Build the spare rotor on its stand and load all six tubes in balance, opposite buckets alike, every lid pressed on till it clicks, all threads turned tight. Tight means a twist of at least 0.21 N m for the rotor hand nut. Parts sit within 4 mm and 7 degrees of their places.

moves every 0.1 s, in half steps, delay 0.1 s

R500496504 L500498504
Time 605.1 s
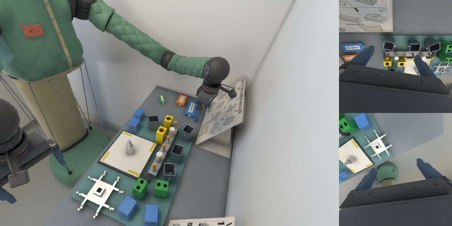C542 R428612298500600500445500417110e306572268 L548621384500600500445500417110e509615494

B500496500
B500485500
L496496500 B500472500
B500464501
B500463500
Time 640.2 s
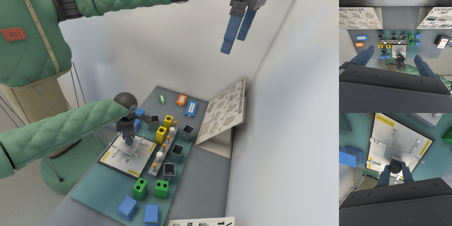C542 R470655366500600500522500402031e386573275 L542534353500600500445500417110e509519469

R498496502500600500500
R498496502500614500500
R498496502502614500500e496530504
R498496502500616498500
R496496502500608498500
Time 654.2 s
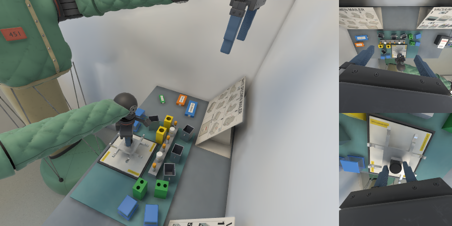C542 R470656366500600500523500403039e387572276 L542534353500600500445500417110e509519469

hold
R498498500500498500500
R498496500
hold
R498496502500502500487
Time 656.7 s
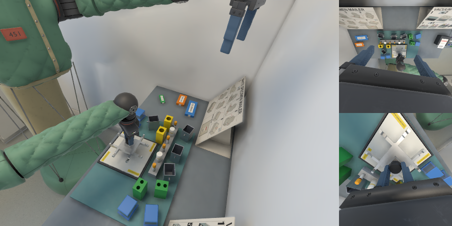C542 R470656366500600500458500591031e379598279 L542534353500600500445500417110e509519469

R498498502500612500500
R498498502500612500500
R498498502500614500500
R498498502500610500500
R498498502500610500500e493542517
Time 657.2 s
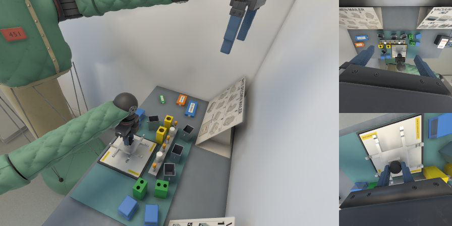C542 R470656366500600500545500590031e377606281 L542534353500600500445500417110e509519469

R498498502500608500500
R498498502500592498500
R498498502500572498500
R498498500502554500500
R498498500502540500500
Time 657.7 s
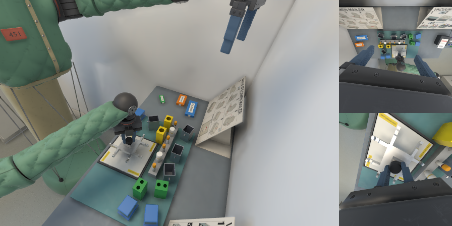C542 R470656366500600500596500527031e375617286 L542534353500600500445500417110e509519469

R498498500500534500500
R498498500500530500500
R498498500500528500500
R498498500500530500500
R496498500500530500500
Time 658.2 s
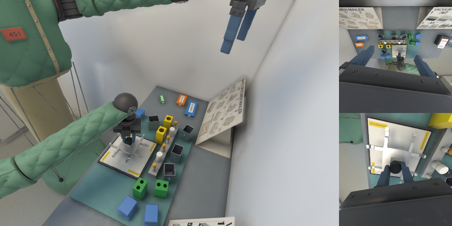C542 R470656366500600500600500499030e374621288 L542534353500600500445500417110e509519469

R496498500500528500500
R496498500500528500500
R498498500500528500500
R498498500500518500500
hold
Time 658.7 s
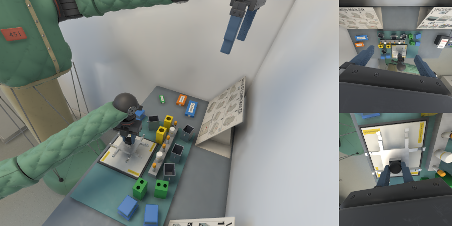C542 R470656366500600500597500476030e373624289 L542534353500600500445500417110e509519469

hold
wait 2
R496498500500498500510
R496498500500492500509
R498498500500472500500
R498498502500448500500
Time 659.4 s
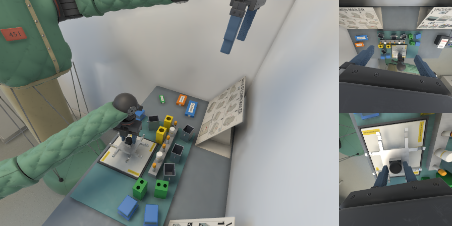C542 R470656366500600500598500480039e373623289 L542534353500600500445500417110e509519469

R498496500500418500500
R496496500500394498500
R496496500500384498500
R498498500500382500500
R498496500500380500500
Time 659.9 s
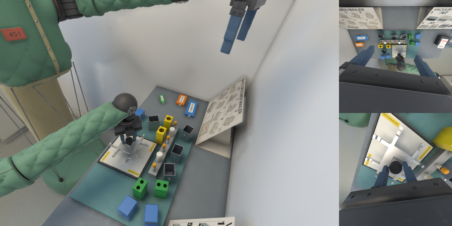C542 R470656366500600500582500558039e376612283 L542534353500600500445500417110e509519469

R498496500500382500500
R496496502500402500500
R498496500500426500500
R498498500500458500500
hold
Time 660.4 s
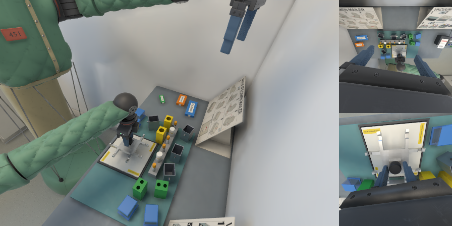C542 R470656366500600500510500600039e378603280 L542534353500600500445500417110e509519469

hold
hold
R496496500500502500487
R496496500500504500500
R498496500500514500500
R498498502500524500500
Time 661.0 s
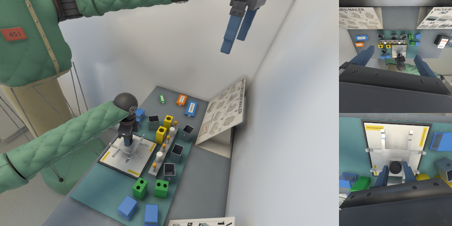C542 R470656366500600500509500600031e378603280 L542534353500600500445500417110e509519469

R498498502500530500500
R498498502500530500500
R498498502502530498500
R498498500502530498500
R498498500500522500500
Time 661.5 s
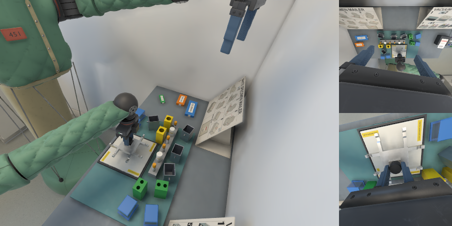C542 R470656366500600500534500594031e377607281 L542534353500600500444500417110e509519469

R498498500500516500500
R498498502500510500500
R498498502500510500500e504500502
R498498502500512500500
R498498500500500500500
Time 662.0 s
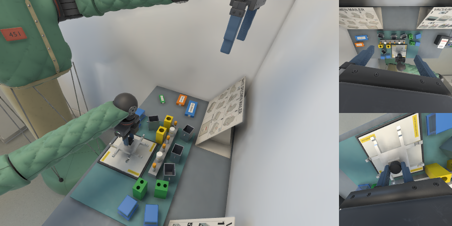C542 R470656366500600500544500590030e377607281 L542534353500600500445500417110e509519469

hold
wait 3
R498498500500500500500
R498498500500502500500
R498498500500504500500
hold
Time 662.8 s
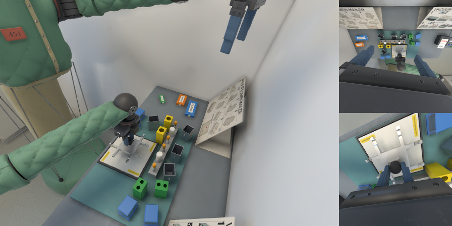C542 R470656366500600500545500589030e377607281 L542534353500600500445500417110e509519469

R498498500500504500500
hold
hold
R498498502500506498500
R498498502500510498500
R498498502500512500500
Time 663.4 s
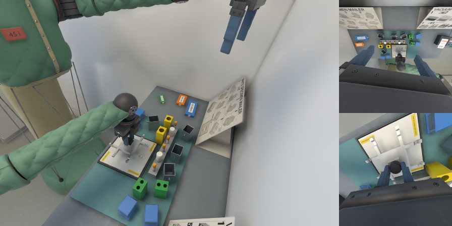C542 R470656366500600500548500588030e377607281 L542534353500600500444500417110e509519469

R498496502500510500500
hold
L496496502
hold
hold
R498496502500506500500
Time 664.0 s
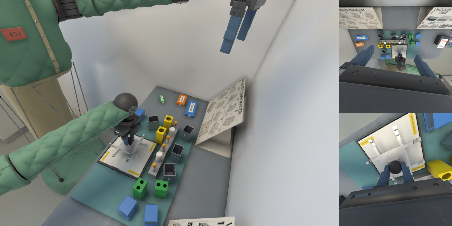C542 R470656366500600500551500586030e377607282 L542534353500600500444500417110e509519469

R498496502500512500500
R498496502500512500500
R498496502500510500500
hold
hold
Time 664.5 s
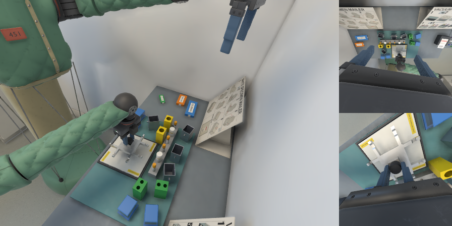C542 R470656366500600500557501582031e377608282 L542533353500600500445500417110e509519469

R500498502500504498531
hold
R498498502502502500500
hold
R498496500
hold
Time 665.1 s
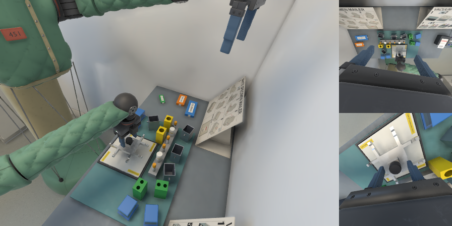C542 R470656367499600500558500582062e377609282 L542534353500600500445500417110e509519469

R498494500
R498484500
R500472500500502500500
R510464499500508500500
R526468498500520500500
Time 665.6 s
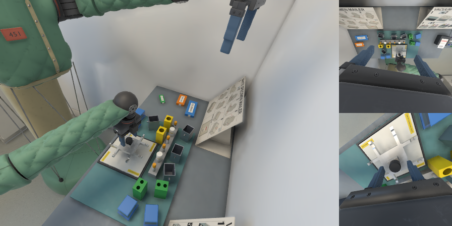C542 R470653366500600500559500581062e378607282 L542533353500600500445500417110e509519469

R554478497500538500500
R581490495498554500500
R603496493498568500500
R611498493500574498500
R615498494500580498500
